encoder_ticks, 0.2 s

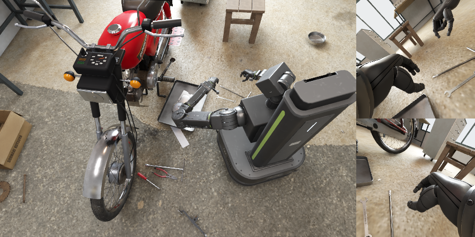R joints 14 28 -27 114 22 -61 41, 517 -107 175, 15 38 -91, 98 3 17, 14, tips 12 21 104, 13 59 105, 6 36 62, -8 34 55, -18 32 50. L joints 43 52 -64 112 45 -35 24, 510 108 190, 19 -24 -95, -74 60 -30, 30, tips 13 -18 105, 20 -60 106, 5 -61 105, -8 -33 55, -18 -33 50. Torso joints 38. Base. Camera -416 529 1551, 47 -6 -88, -25 -96 -7
2203,2366,1742,3349,2300,1359,2520,14,12,21,104,13,59,105,6,36,62,-8,34,55,-18,32,50,2539,2644,1320,3325,2555,1648,2319,30,13,-18,105,20,-60,106,5,-61,105,-8,-33,55,-18,-33,50,38,0,0,2048

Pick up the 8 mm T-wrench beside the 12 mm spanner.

2203,2366,1742,3349,2299,1358,2520,14,12,21,103,13,58,105,6,36,61,-9,34,55,-18,32,49,2539,2644,1320,3325,2555,1649,2319,30,13,-18,105,20,-60,106,5,-61,105,-8,-34,56,-18,-33,50,38,-3,-3,2001
